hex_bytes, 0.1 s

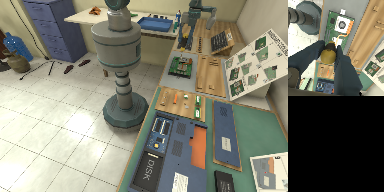R 267 345 799, 0 100 0, 94 0 -34, 32. Base. Camera 1360, 1 72 70, 100 -2 0

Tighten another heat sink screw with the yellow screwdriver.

7DF7FB8007F3816A0AC12800800800
